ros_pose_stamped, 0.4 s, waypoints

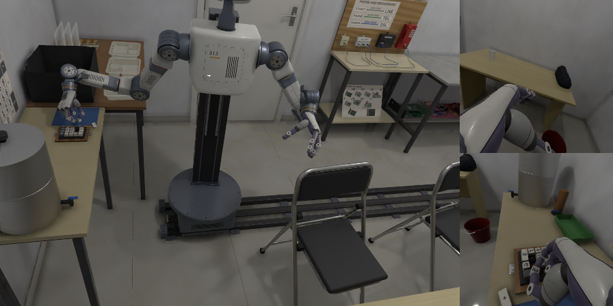R 107 -632 52, 19 41 -89, 92 -39 2, 5, tips 18 33 106, 18 60 108, 7 45 63, -10 43 56, -22 42 51. L 494 263 275, 52 -65 -56, -81 -58 -8, 96, tips 15 12 123, 21 -106 124, 4 -106 125, -13 -107 122, -28 -104 102. Base. Camera 1414 -153 955, -77 15 -62, 8 99 13
right_pose: {position: {x: 0.1071, y: -0.6317, z: 0.0522}, orientation: {x: -0.809, y: -0.539, z: -0.201, w: 0.123}}
right_gripper: {position: 0.0046}
right_thumb: {thumb_x: 0.0180, thumb_y: 0.0326, thumb_z: 0.1064}
right_index: {index_x: 0.0181, index_y: 0.0595, index_z: 0.1080}
right_middle: {middle_x: 0.0068, middle_y: 0.0449, middle_z: 0.0627}
right_ring: {ring_x: -0.0105, ring_y: 0.0427, ring_z: 0.0559}
right_little: {little_x: -0.0220, little_y: 0.0419, little_z: 0.0505}
left_pose: {position: {x: 0.4939, y: 0.2627, z: 0.2751}, orientation: {x: 0.778, y: -0.419, z: 0.431, w: 0.184}}
left_gripper: {position: 0.0960}
left_thumb: {thumb_x: 0.0150, thumb_y: 0.0120, thumb_z: 0.1231}
left_index: {index_x: 0.0211, index_y: -0.1056, index_z: 0.1242}
left_middle: {middle_x: 0.0040, middle_y: -0.1062, middle_z: 0.1253}
left_ring: {ring_x: -0.0126, ring_y: -0.1069, ring_z: 0.1215}
left_little: {little_x: -0.0282, little_y: -0.1044, little_z: 0.1022}
base: {forward: 0.0000, left: 0.0000, turn_left: 0.000}

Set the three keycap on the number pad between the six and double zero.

right_pose: {position: {x: 0.1350, y: -0.6346, z: 0.0370}, orientation: {x: -0.645, y: -0.726, z: -0.163, w: 0.173}}
right_gripper: {position: 0.0000}
right_thumb: {thumb_x: 0.0182, thumb_y: 0.0380, thumb_z: 0.1034}
right_index: {index_x: 0.0191, index_y: 0.0534, index_z: 0.1047}
right_middle: {middle_x: 0.0068, middle_y: 0.0444, middle_z: 0.0634}
right_ring: {ring_x: -0.0107, ring_y: 0.0429, ring_z: 0.0557}
right_little: {little_x: -0.0214, little_y: 0.0415, little_z: 0.0513}
left_pose: {position: {x: 0.4944, y: 0.2625, z: 0.2747}, orientation: {x: 0.778, y: -0.419, z: 0.430, w: 0.184}}
